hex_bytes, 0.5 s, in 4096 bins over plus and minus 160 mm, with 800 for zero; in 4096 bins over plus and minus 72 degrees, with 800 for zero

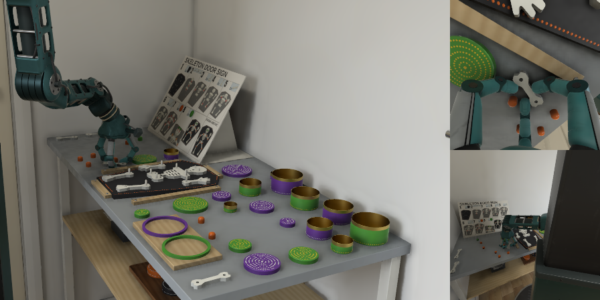R -308 596 1680, 0 100 0, -88 0 -47, 26, tips 0 -22 136, 19 11 136, -19 11 136. Base. Camera 593, 1 30 95, 100 -4 0

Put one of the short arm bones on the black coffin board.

800800800800800800E3F80084A7FE80B7FF7FE8567D27F7800800800
